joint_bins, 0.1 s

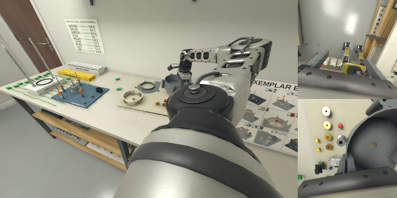R joints 71 117 -91 75 -77 75 -69, 125 -703 115, 0 0 -100, 43 -90 0, 3. L joints 156 40 -110 104 -37 103 -119, 299 164 443, 0 0 -100, 0 -100 0, 110. Torso joints 401. Base. Head -66 38. Camera 75 -79 487, 32 -72 -61, -91 -41 0

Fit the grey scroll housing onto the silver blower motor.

125 126 138 141 125 133 145 0 128 128 128 128 128 128 128 255 128 128 128 128 128 128
